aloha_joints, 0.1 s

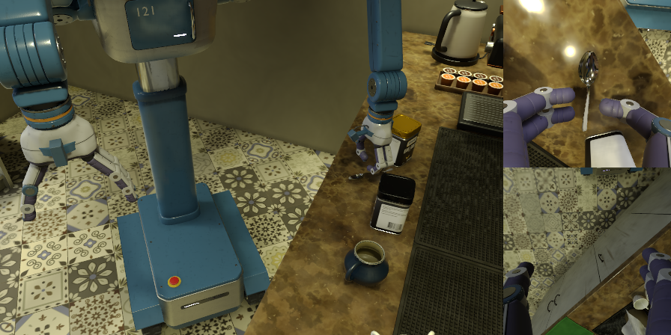R joints 133 0 64 0 -67 -90, 659 -225 1104, 0 0 -100, 0 100 0, 126, tips 0 -75 146, 12 74 147, -12 74 147. L joints 126 46 97 -55 -31 11, 469 450 843, -1 0 -100, -100 -2 1, 25, tips 0 22 129, 12 -21 130, -12 -21 130. Torso joints 779. Camera 1187 -137 1547, -73 26 -63, 34 94 0
[2.198, 0.805, 1.697, -0.951, -0.534, 0.200, 0.20, 0.000, 0.022, 0.129, 0.012, -0.021, 0.130, -0.012, -0.021, 0.130, 2.318, 0.000, 1.121, 0.000, -1.178, -1.570, 1.00, 0.000, -0.075, 0.146, 0.012, 0.074, 0.147, -0.012, 0.074, 0.147, 0.779]

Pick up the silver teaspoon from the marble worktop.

[2.202, 0.839, 1.700, -0.962, -0.512, 0.181, 0.20, 0.000, 0.022, 0.130, 0.012, -0.021, 0.131, -0.012, -0.021, 0.130, 2.318, -0.001, 1.121, 0.000, -1.178, -1.569, 1.00, 0.000, -0.075, 0.146, 0.012, 0.074, 0.147, -0.012, 0.074, 0.147, 0.779]
